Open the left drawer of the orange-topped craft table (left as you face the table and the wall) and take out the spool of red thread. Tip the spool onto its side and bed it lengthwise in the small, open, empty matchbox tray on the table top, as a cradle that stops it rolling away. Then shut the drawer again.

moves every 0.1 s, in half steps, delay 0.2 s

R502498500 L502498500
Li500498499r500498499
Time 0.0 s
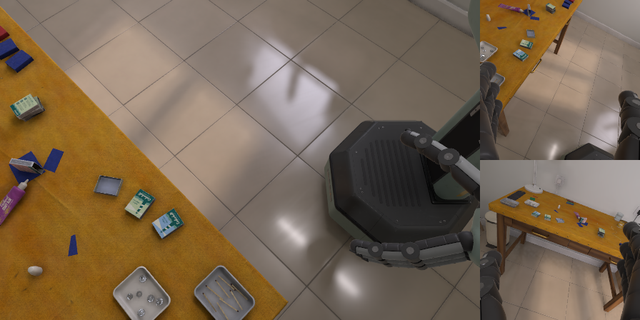C564 R536605437439520423423463552126t500425645i523574647m500574647r477574647e624647513 L545598286427548548543478587126t500576645i523426646m500426647r477426646e676565255

Li500490495r500490495
Li500486493r500486493
Li500480489r500480489
Li500484491r500484491
Li500487491r500487491
Li500491492r500491492
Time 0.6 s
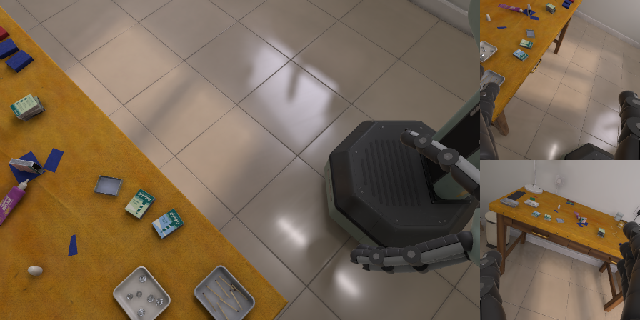C564 R536605437439520423423463552126t500425645i523574647m500574647r477574647e624647513 L545598286427548548543478587126t500576645i523410638m500426647r477410638e676565255

hold
hold
L502502502502500498500t500496500m500504500
L497506508509500495500t500493500m500508500
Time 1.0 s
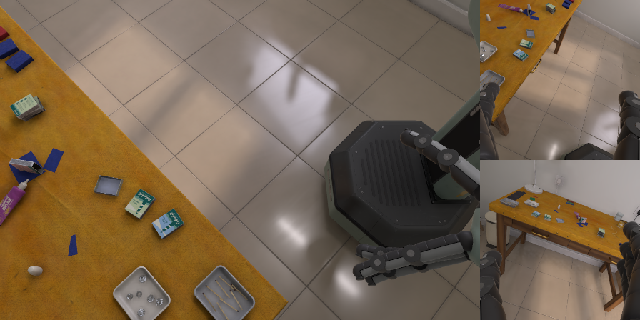C564 R536605437439520423423463552126t500425645i523574647m500574647r477574647e624647513 L545598286427548548543478587126t500576645i523402633m500426647r477402633e676565255

L490514517519502490500t500490500m500510500
L483522526530502485500t500489500m500511500
L476532533539502478500t500490500m500511500
L471540541548502473500t500492500m500511500
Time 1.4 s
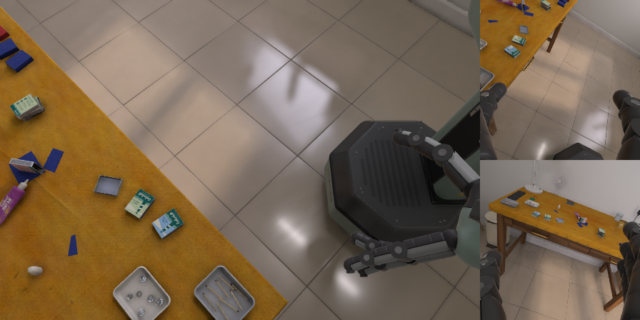C564 R536605437439519423423463552126t500425645i523574647m500574647r477574647e624647513 L542602289431546556542463583112t500566645i523402633m500437647r477402633e671567250

L466544546552504470500t500494500m500511500
L464546550556504468500t500494500m500511500
L466546550556502468500t500494499m500511500
L468544549554502470500t500493499m500511500
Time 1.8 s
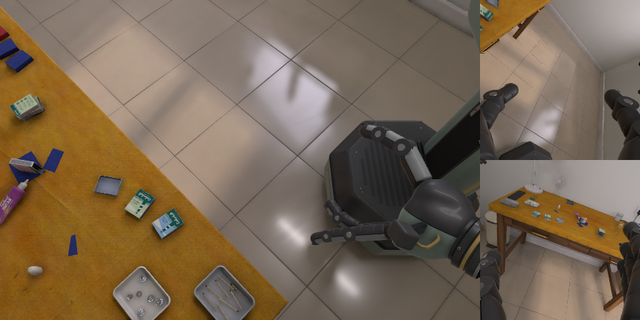C564 R536605437439520423423463552126t500425645i523574647m500574647r477574647e624647513 L534612301443534575529422556089t500557646i523402633m500451647r477402633e656578241

L468546551556504468500t500492499m500512500
L466546548554504470500t500491500m500512500
L466546548554502470500t500491500m500512500
L466548552556502468500t500491500m500512500
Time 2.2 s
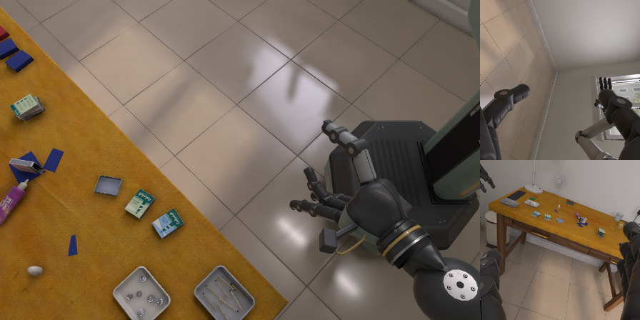C564 R536605437439520423423463552126t500425645i523574647m500574647r477574647e624647513 L526622312452512587509402518067t500549645i523402633m500464647r477402633e640591236

L468546551556502468500t500491500m500512500
L467548552556502468500t500491500m500511500
L466548548556502470500t500490500m500506500
L466548546556504470500t500489500m500504500
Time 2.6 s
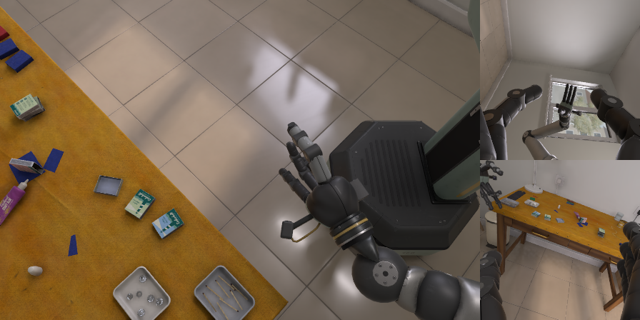C564 R536605437439520423423463552126t500425645i523574647m500574647r477574647e624647513 L519631322454490588487402482047t500541645i523402633m500476647r477402633e623607236

L467552538556504470500t500488500
L466556528558504471500t500488500
L466558516558504473500t500499499m500503499
L465562508557504475500t500493498i500497497m500513496r500497497
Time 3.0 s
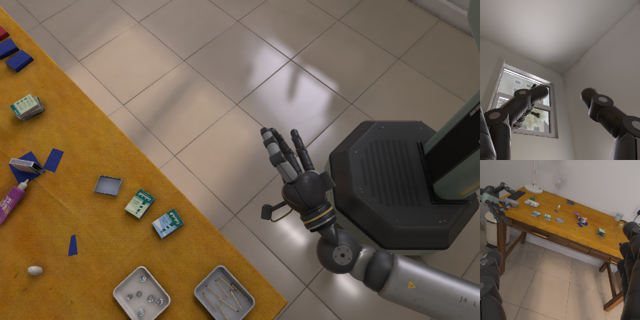C564 R536605437439520423423463552126t500425645i523574647m500574647r477574647e624647513 L510644331451461578463428441030t500528645i523402633m500480647r477402633e608629244

L466564502557506475500t500498500i500495496m500500499r500495496
L466568498559506475500t500496500m500497500e482616597
L464566496559506475500t500497501m500493502
L464568498559506475500t500498500i500497497m500501500r500497497
